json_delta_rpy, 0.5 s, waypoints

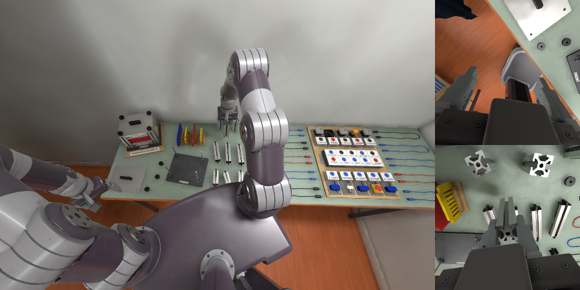R 474 -280 166, 0 0 -100, -34 -94 0, 29. L 310 321 217, 1 1 -100, 25 -97 0, 94. Base. Camera 4 -27 885, 45 -19 -87, -39 -92 0

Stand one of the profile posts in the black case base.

{"right": {"position": {"x": 1.0, "y": 164.9, "z": 87.4}, "rotation": {"roll": 0.1, "pitch": 0.3, "yaw": -8.1}, "grip": 0.21}, "left": {"position": {"x": 0.2, "y": 0.7, "z": -0.3}}, "base": {"forward": 0.0, "left": 0.1, "turn_left": 0.0}}
